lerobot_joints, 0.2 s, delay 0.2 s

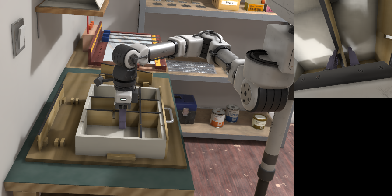R joints 76 95 -86 121 -84 91 -138, 637 -107 32, 0 0 -100, 6 -100 0, 30. Torso joints 608. Base. Camera 554 954 602, 1 -91 -41, -100 -4 7
{"j1.pos": 76.1, "j2.pos": 94.5, "j3.pos": -86.5, "j4.pos": 121.4, "j5.pos": -84.0, "j6.pos": 90.6, "j7.pos": -138.1, "grip.pos": 27, "t1.pos": 607.5, "forward.pos": 0.0, "left.pos": 0.0, "turn_left.pos": 0.0}

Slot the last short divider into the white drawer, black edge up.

{"j1.pos": 76.2, "j2.pos": 95.2, "j3.pos": -85.3, "j4.pos": 121.4, "j5.pos": -82.9, "j6.pos": 91.2, "j7.pos": -138.2, "grip.pos": 27, "t1.pos": 607.8, "forward.pos": 0.0, "left.pos": 0.1, "turn_left.pos": 0.0}
